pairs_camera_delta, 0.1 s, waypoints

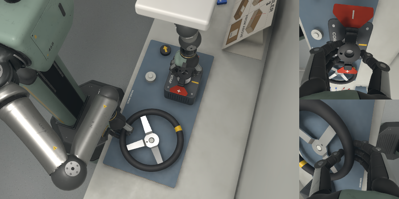R -110 137 1269, 26 51 82, -92 -13 38, 23, tips 0 -21 144, 23 18 146, 0 20 147, -23 18 146. L 145 -115 1235, 3 38 92, 95 28 -15, 53, tips 0 37 145, 23 -24 146, 0 -34 147, -23 -28 146. Base. Camera 1283, -5 -36 -93

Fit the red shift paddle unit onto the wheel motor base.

R: position x=+5 y=-14 z=+4 rotation rx=+0.3 ry=+2.6 rz=+6.7 grip=-16 thumb thumb_x=+0 thumb_y=+7 thumb_z=-2 index index_x=+0 index_y=-3 index_z=-1 middle middle_x=+0 middle_y=-6 middle_z=-2 ring ring_x=+0 ring_y=-3 ring_z=-1 | L: position x=-1 y=+0 z=+0 rotation rx=-0.1 ry=+0.3 rz=-0.1 grip=-15 thumb thumb_x=+0 thumb_y=-26 thumb_z=-7 index index_x=+0 index_y=+11 index_z=-3 middle middle_x=+0 middle_y=+18 middle_z=-3 ring ring_x=+0 ring_y=+17 ring_z=-4 | base forward=+0 left=+0 turn_left=+0.0
